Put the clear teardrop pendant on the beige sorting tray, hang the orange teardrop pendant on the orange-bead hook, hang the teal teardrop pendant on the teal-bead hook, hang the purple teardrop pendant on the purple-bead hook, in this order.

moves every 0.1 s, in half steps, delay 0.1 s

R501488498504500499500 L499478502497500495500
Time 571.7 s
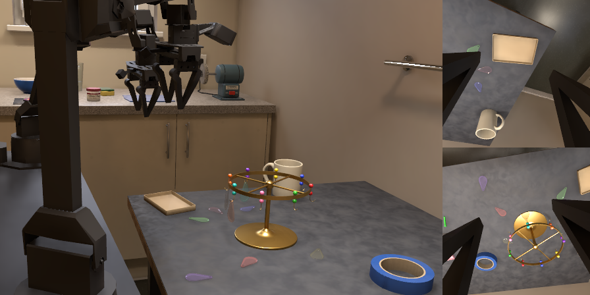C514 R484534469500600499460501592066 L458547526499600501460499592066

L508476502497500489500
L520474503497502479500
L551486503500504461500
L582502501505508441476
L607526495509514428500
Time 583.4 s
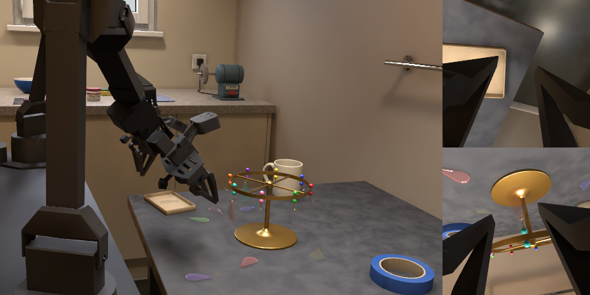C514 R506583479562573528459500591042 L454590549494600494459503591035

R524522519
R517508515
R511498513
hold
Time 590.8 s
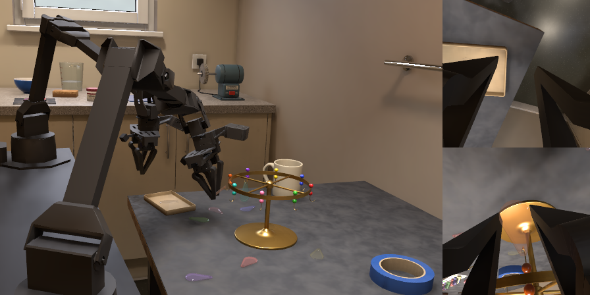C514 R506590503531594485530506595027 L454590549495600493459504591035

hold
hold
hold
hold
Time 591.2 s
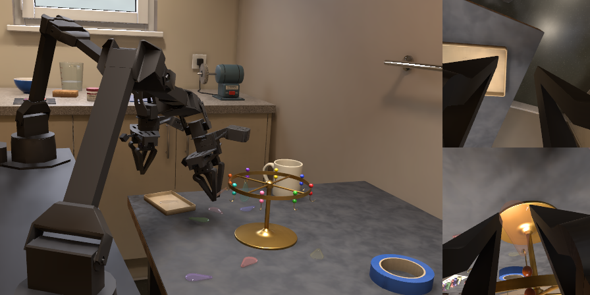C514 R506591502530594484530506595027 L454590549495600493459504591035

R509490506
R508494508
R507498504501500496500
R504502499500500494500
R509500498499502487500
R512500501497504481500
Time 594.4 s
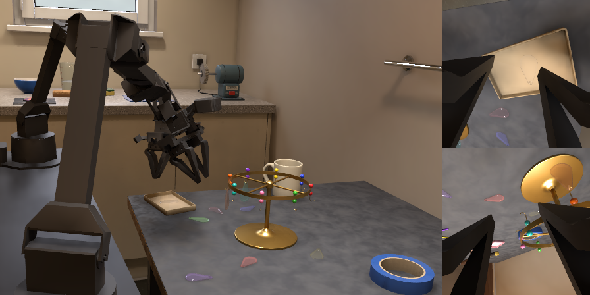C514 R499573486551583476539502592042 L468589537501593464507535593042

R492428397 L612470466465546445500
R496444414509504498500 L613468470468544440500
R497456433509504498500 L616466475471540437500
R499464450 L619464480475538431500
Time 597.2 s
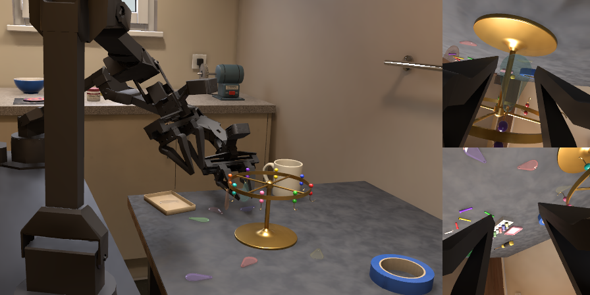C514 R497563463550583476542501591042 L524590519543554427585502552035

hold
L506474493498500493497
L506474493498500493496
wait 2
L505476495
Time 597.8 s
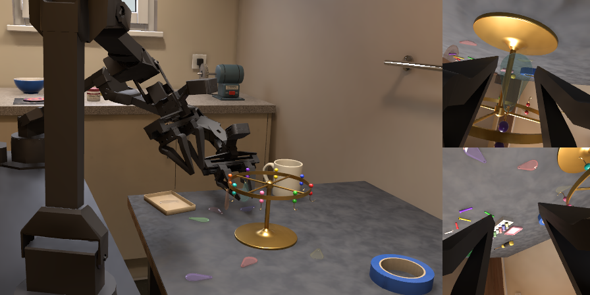C514 R497563463550583476542501591042 L524590519543553427586501552032

L505476495499498496497
hold
L505476495499500496497
L503476495497500495500
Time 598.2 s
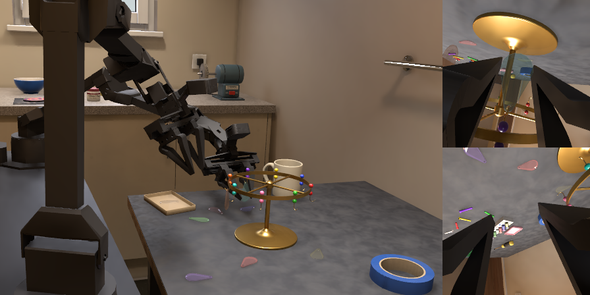C514 R497563463550583476542501591042 L524590519543553427585501552028

hold
hold
hold
L503452505498498493496
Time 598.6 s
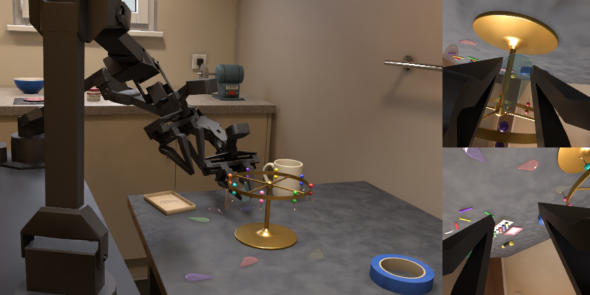C514 R497563463550583476542501591042 L524589519543553427586501552027

L501430513497498489509
L499424518
L498420522
L498416522495498488500
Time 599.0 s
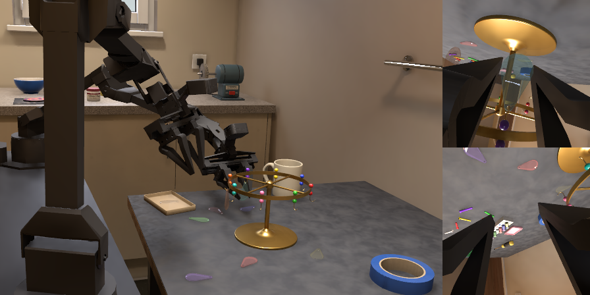C514 R497563463550583476542501591042 L523590520544553427585501552027

L498414522
L499414520
L500414516
L498414514
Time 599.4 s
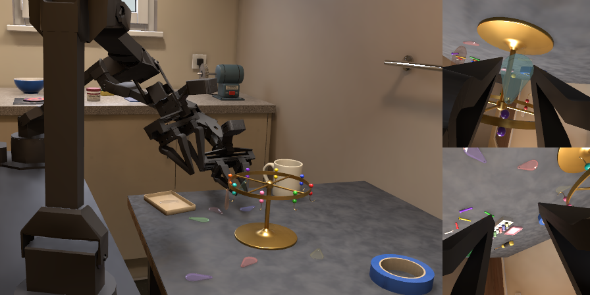C514 R497563463550583476542501591042 L521588523544553427585501552027

L496410514
L494408515
L493406517
hold
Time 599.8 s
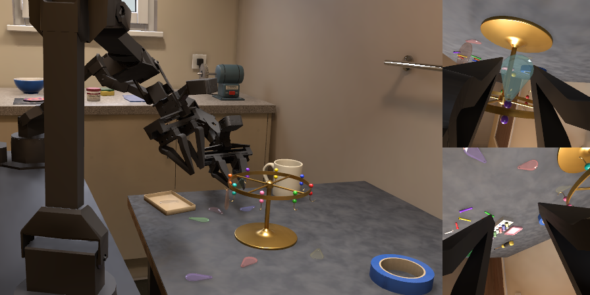C514 R497563463550583476542501591042 L520586525544553427585501552027

L501418511
L505424505497500489500
hold
hold
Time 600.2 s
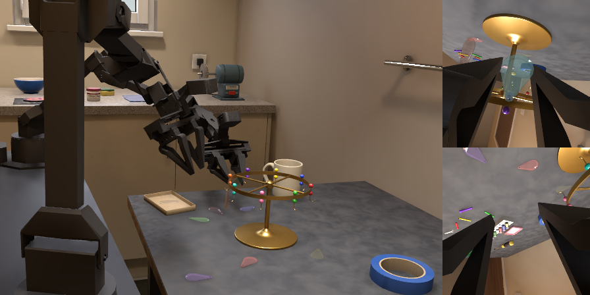C514 R497563463550583476542501591042 L519584526544553427585501552027

L493424511496502491500
L477424517497504495500
L442424501501512511500
L410432474505520526500
L388462439514524541500
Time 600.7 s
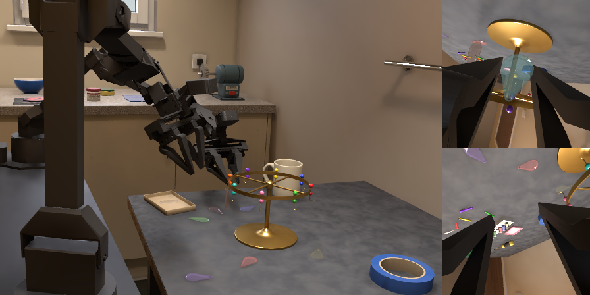C514 R497563463550583476542501591042 L515584528541555427586504550027

L382494415522524551500
L385506412532518552500
L398506417541512548500
L408520432550502544500
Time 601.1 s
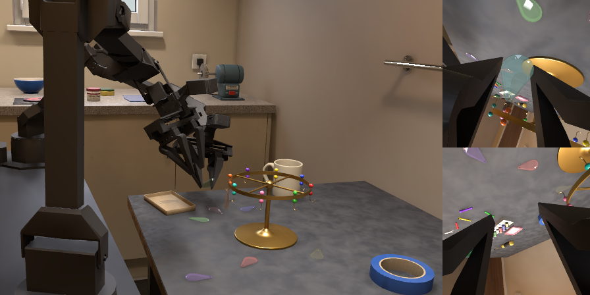C514 R497563463550583476542501591042 L498585519515570430587525543027

L417526445556494538500
L429526456561484528500
L441526464561476518500
L454528471560470509500
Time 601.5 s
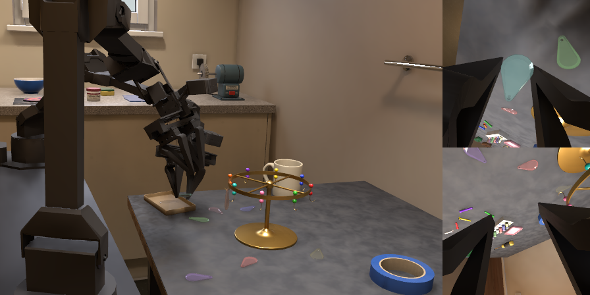C514 R497563463550583476542501591042 L484591510496588453578532554027

L465530476553470502500
L476536481544472497500
L486540484533478494500
L493540488520486493500
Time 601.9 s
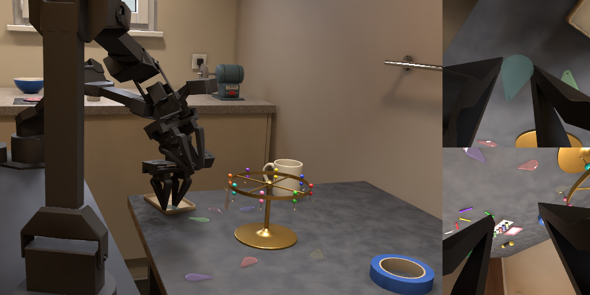C514 R497563463550583476542501591042 L477599507496598482565517574027

L498534491512494495500
L504520493
L506508493
L508494492
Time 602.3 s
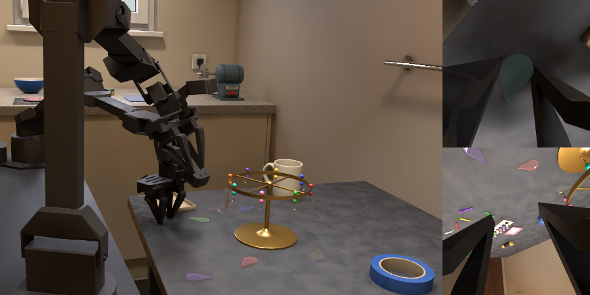C514 R497563463550583476542501591042 L475607506497600492561508579027

hold
hold
L508490492497498495511
hold
hold
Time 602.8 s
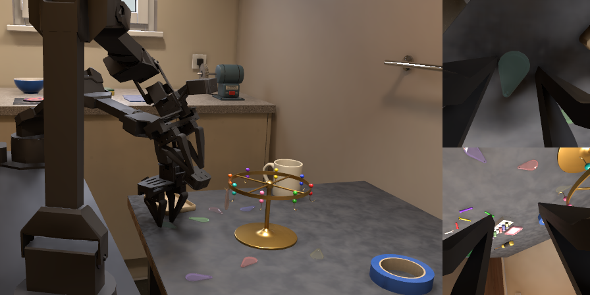C514 R497563463550583476542501591042 L476607507498600493561507579038

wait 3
L503448490495498495500
L497408495493498494500
L477370508493500494500
L457334524493502494500
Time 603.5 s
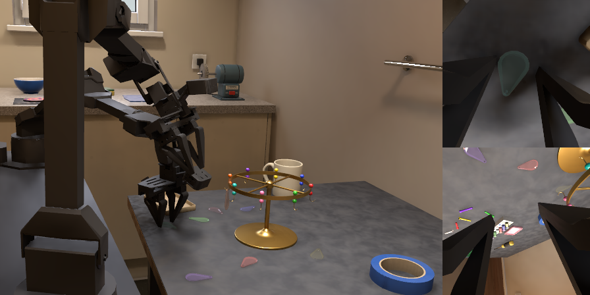C514 R497563463550583476542501591042 L475607507497600493560507580038

L431324542494502492500
R499482502508502500500 L409338561495500495500
R495496517509504504500 L394364580497500497500
R487516540513506514500 L388388595499498498500
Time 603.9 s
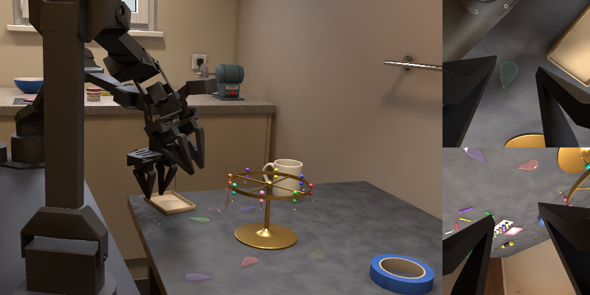C514 R497563463550583476542501591042 L466591513495600494560507580038

R472540575518510527500 L390412597499500498500
R457566607523514539500 L399428593499500498500
R444580626528518549500 L416444583499502498500
R440586635532522552500 L432456569
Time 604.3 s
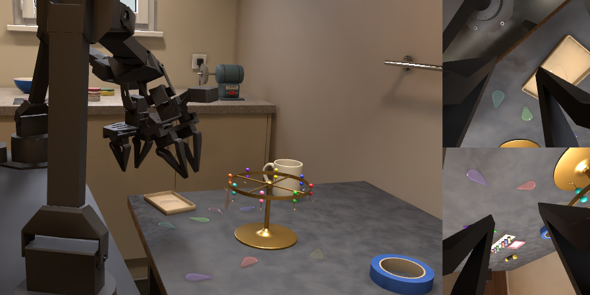C514 R493568471539590479545501589042 L449581527492600497560507580038

R441588638534524552500 L451466553497500497500
R447592637532524550500 L465472538
R457594625530524545500 L479474525
R467592609525522538500 L488472515
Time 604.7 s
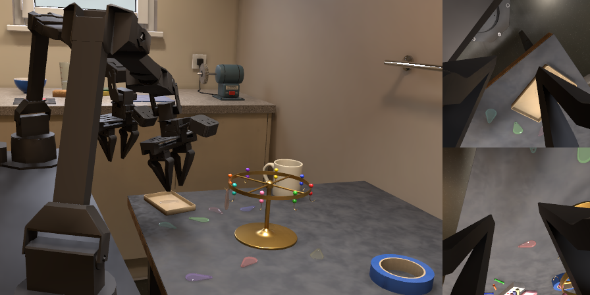C514 R483583490511599491555502583042 L439579537490600498560507580038

R478584585520518526500 L496472507
R484572560514512518500
R491558535
R495546517505504505500
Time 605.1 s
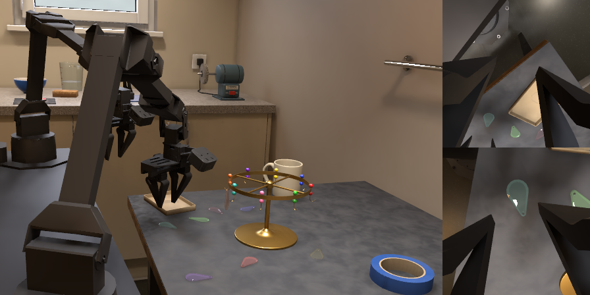C514 R478598503493600500562504578042 L438579539490600498560507580038

R500530508503502503500
R501520504
hold
hold
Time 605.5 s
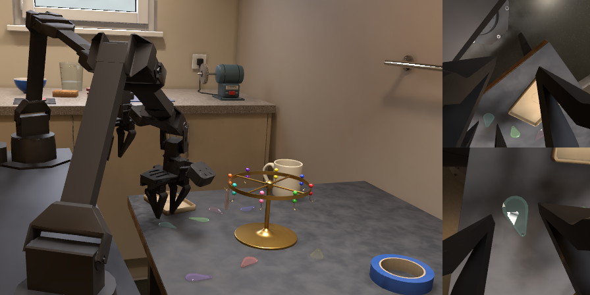C514 R477604505491600501563505577042 L438579539490600498560507580038

R502498501
hold
hold
R504502501502498501500
